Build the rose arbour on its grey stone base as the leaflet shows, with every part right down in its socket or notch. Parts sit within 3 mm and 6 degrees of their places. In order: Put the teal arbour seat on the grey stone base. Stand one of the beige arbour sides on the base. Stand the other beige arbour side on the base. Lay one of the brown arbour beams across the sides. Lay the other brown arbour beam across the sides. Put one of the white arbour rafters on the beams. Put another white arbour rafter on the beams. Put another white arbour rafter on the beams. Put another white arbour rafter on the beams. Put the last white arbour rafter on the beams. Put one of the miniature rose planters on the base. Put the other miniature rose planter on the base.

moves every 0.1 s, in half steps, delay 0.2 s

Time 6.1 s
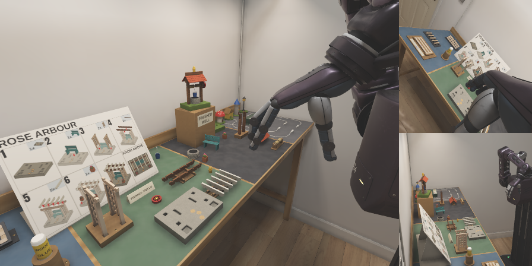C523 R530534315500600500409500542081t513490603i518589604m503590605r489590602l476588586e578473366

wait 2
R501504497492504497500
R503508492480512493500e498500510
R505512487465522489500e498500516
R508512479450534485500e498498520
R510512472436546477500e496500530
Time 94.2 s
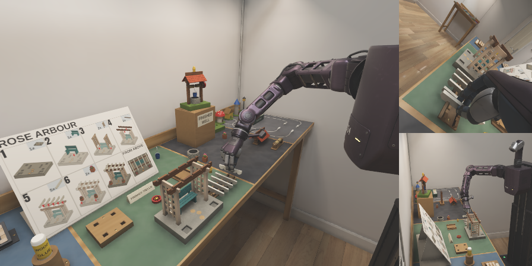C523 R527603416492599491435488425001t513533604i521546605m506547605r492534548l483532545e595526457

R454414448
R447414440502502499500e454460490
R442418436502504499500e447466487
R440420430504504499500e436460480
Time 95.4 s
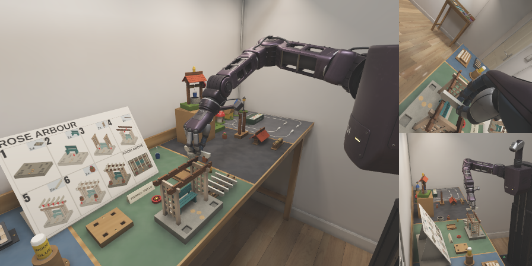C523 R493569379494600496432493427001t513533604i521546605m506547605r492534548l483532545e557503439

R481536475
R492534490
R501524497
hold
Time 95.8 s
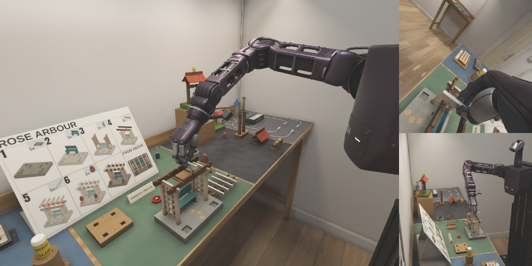C523 R488574373494600496431493428001t513533604i521546605m506547605r492534548l483532545e550506434

hold
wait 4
R500498500502502499500
R500502500
R502506499503502501500
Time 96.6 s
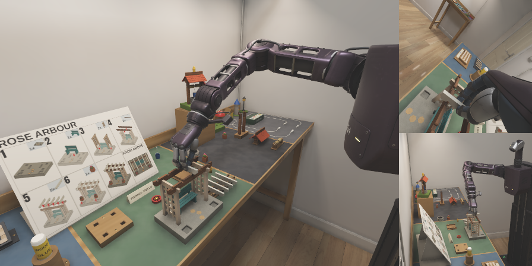C523 R488576373494600496431492428001t513533604i521546605m506547605r492534548l483532545e550506434

R501510497
R501510497
R501512497
R501512497e496498495
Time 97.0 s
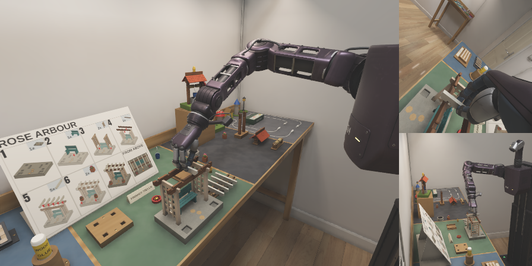C523 R488577373493600497430493429001t513533604i521546605m506547605r492534548l483532545e550507433

R501512497e496498495
R501510497e497502497
R501508497
hold
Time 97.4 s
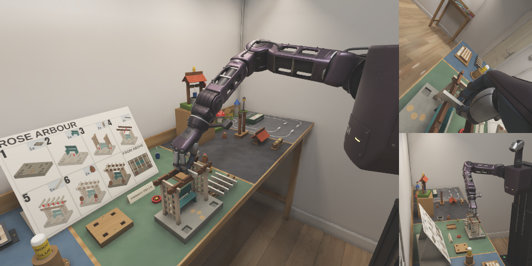C523 R488579373493600497430493429001t513533604i521546605m506547605r492534548l483532545e549507432

R501498497
hold
hold
R501500497
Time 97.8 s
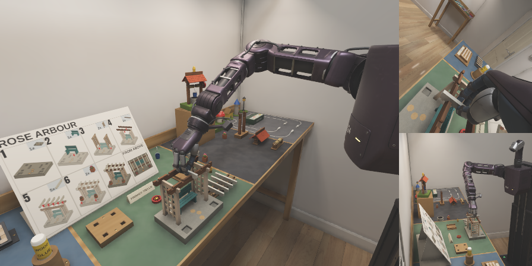C523 R488579373493600497430493429001t513533604i521546605m506547605r492534548l483532545e549507433

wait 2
Rt501510497i499495498m499495498
Rt500502499i500499499m500499499
Rt500498500i500502500m500502500
Rt500497500i500504500m500504500
Rt500494500i501507500m500506500r500500501l500500501
Rt500494500i499507500r500500503
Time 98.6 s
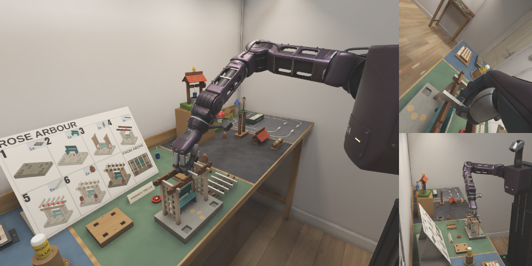C523 R488580373493600497430493429004t512531604i521547605m506549605r492534548l483532545e549507433

Rt500496500i499504500l500501503
Rr500500505
Rm499500500l500500502
Rr500500504
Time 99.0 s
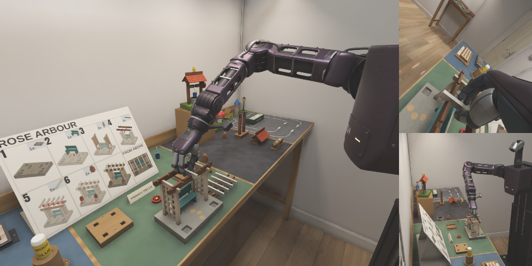C523 R488580373493600497430493429016t512526604i520554605m506554605r492534551l482532547e549507433

Rl500500501
hold
hold
Rl500500501
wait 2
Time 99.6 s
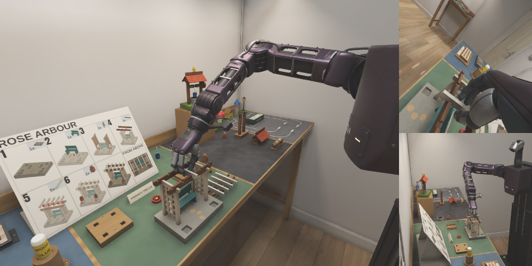C523 R488580373493600497430493429016t512525604i520554605m505554605r492534555l482532550e549507433

R503500497
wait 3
R501480497t500499500
R503462501t501504499i500497499m500498499l500501500
R510450511t500502500i500497500m500497500
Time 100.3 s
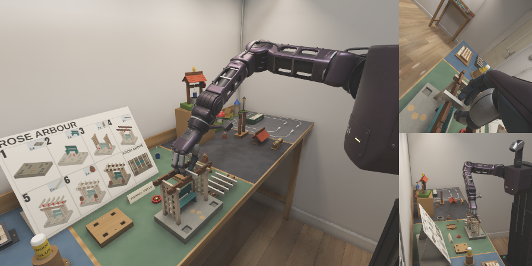C523 R488580373493600497430493429016t512525604i520554605m505554605r492534555l482532550e549507433

R522456526498498501500t501504500m500499500
R540474549t501508498i499496499m500497499r500500498l500500498
R555494572498498501500t500501500i500499500m500499500r499500500l501500500e572508562
R565512583498496501500t500505498i499497499m500496499r500500499l500500499e584520566
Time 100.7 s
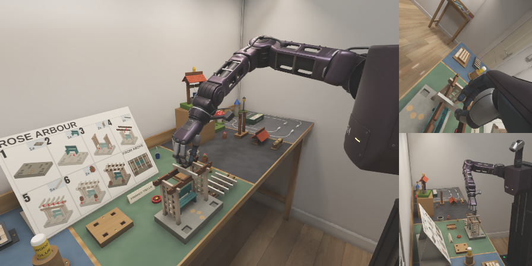C523 R490572377493600496431492428011t513528604i520551605m505552605r492534555l482533550e556504438

R568526586496496499500t499498501i500501501m500501501r500500501l500500501e593534565
R571542581496494499500t500504499i500497499m500498499r500500499l500500499e592546557
R570556573t500495502i501502501m500502501r500500501l500500501
R568570563498496501500
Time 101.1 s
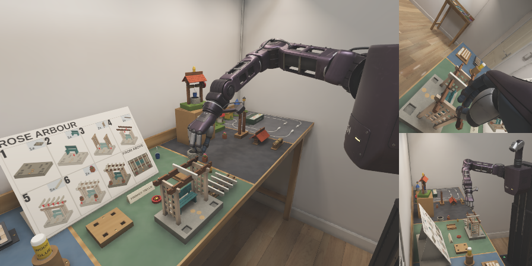C523 R502574393492600494432490427005t513532603i519549605m505550604r492534555l482533549e572509450

R565578554498496501500i500503501
R559586547496496501500
R554588540498496501500
R541582528
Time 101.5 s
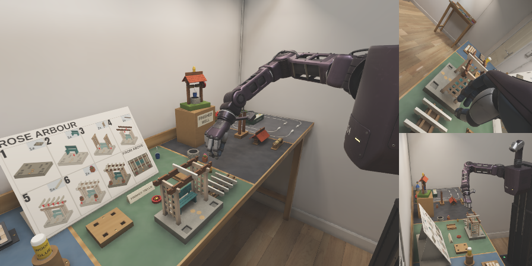C523 R515588405492599492434489426011t513528604i520551605m505551605r492534555l482533550e586520456

R529574517500498500500
R515558507
R505544502e494524496
R501522497e490506497
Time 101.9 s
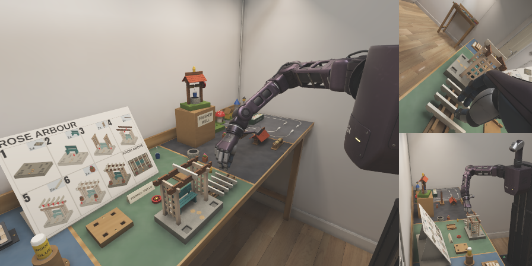C523 R522603411492599491435488425011t513527605i520551606m505551605r492534555l482533550e591529456

Re497504499
hold
hold
R499500498
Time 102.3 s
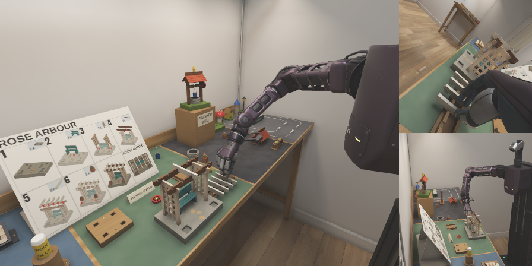C523 R523607411492599491435488425011t513527605i520551606m505551605r492534555l482533550e590530456

R499500498
hold
R501504497
R501514497
R499522498
R499524498
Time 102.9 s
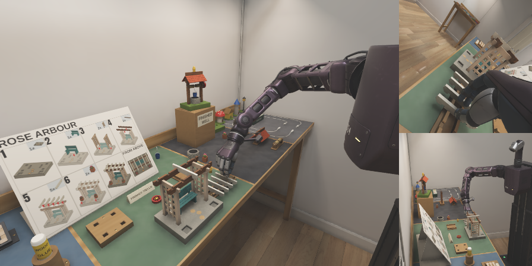C523 R523608411492599491435488425011t513527605i520551606m505551605r492534555l482533550e590531456

R499516498
R501508497
R499502498500500500500
hold
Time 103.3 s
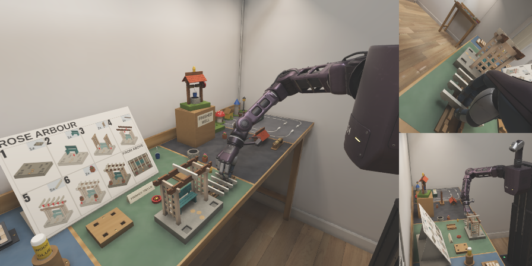C523 R523612411492599491435488425011t513527605i520551606m505551605r492534555l482533550e589533455

hold
Rt500505500i500494500m500496500
hold
Rt500505500i500494500m500495500
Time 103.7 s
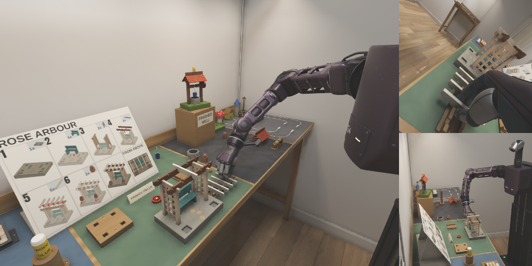C523 R522612411492599491436488425011t513527605i520551606m505551605r492534555l482533550e589534455

Rt500505500i500494499m500495500
Rt500502499i500498499m500499500
Rt500508497i499495498m500498498r500500499
Rt501515494i498493497m500496497r500500497l500500498
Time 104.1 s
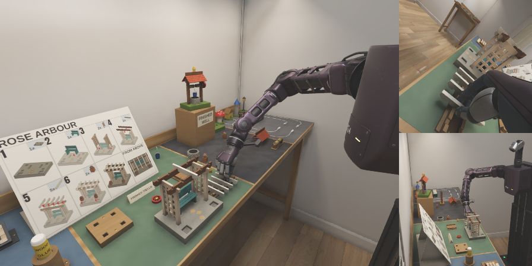C523 R522612411492599491436488425003t513530605i520546606m505547606r492534555l482533550e589534455

Rt502518493i498491496m500493496l501500498
R501498497
R501490497r500500498l501501498
R501480497r500500498
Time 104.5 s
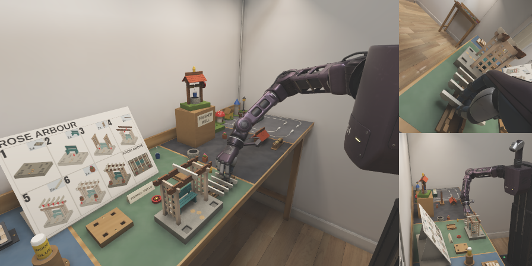C523 R522612411492599491435488425001t513532604i521546606m506547605r492534553l482533548e589534455

R499472498r500500498l500500498
R501470497e504474505
R501478497r500500498l500500498e503484503
Re501488502
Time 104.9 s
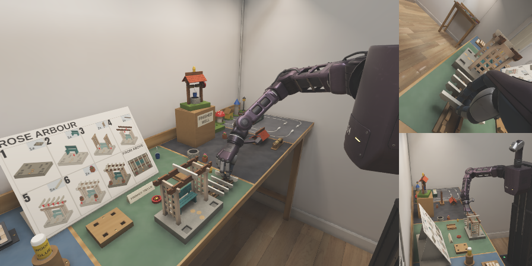C523 R523609411492599491435488425001t513532604i521545605m506547605r492534551l482534546e590531456

hold
Ri497491497r500501498l500501498
hold
Rl501499501
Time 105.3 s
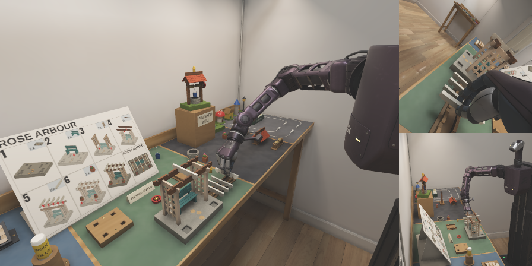C523 R523607411492599491435488425001t513532604i521545605m506547605r492534549l482534545e589529456

Rl501499501
hold
Rl501499501
hold
